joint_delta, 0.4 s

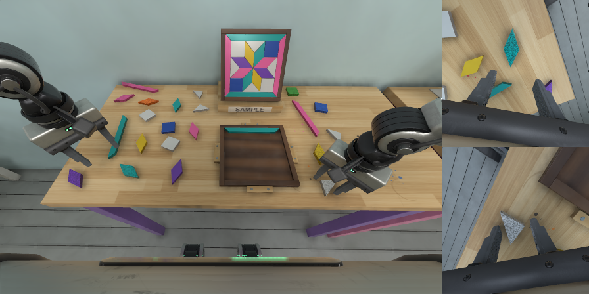R joints -41 130 5 136 -98 40 114, 280 -287 879, 0 0 -100, 74 68 0, 47. L joints 103 78 -108 128 -91 84 -81, 330 300 952, 0 0 -100, -75 66 0, 60. Torso joints 422. Base. Head 0 55. Camera 112 0 1284, 57 0 -82, 0 -100 0

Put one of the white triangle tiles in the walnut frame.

R497499500499496499502471 L500500500500500500500501
